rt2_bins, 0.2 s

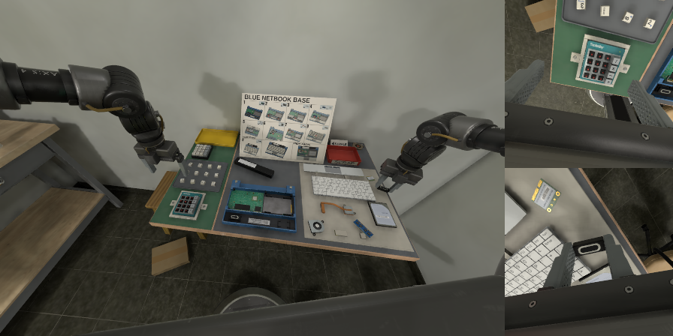R 470 -592 46, 1 0 -100, -61 -79 0, 39. L 546 238 166, 0 0 -100, -24 -97 0, 110. Base. Camera 129 -10 608, 67 -7 -74, -11 -99 0

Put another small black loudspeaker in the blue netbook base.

0 121 162 137 128 128 136 187 128 128 128 128 128 128 0 128 128 128
